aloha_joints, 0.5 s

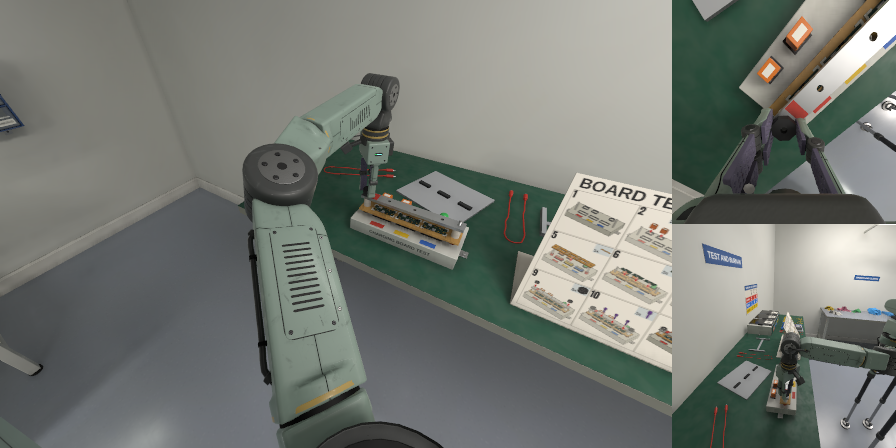R joints -47 109 97 58 71 94 -134, 845 190 122, 0 0 -100, -84 -55 0, 28. Torso joints 617. Base. Head 23 41. Camera 233 33 535, 69 29 -66, 39 -92 0
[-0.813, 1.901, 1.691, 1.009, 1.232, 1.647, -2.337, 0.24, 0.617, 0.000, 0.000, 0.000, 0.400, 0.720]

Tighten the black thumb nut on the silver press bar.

[-0.816, 1.863, 1.621, 1.011, 1.305, 1.683, -1.230, 0.00, 0.617, 0.000, 0.000, 0.000, 0.400, 0.720]
